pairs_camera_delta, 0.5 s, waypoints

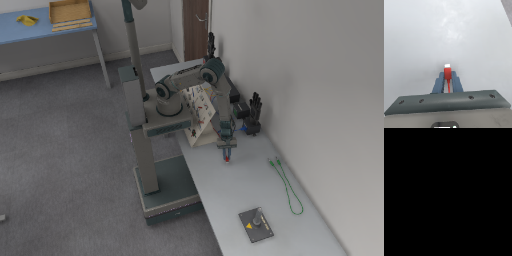R 205 173 1808, 5 91 41, -100 7 -4, 17. Base. Camera 1465, -2 -69 -72

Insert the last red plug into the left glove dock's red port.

position x=+33 y=-107 z=-88 rotation rx=+3.9 ry=-22.4 rz=-19.8 grip=-17 | base forward=+0 left=+0 turn_left=+0.0
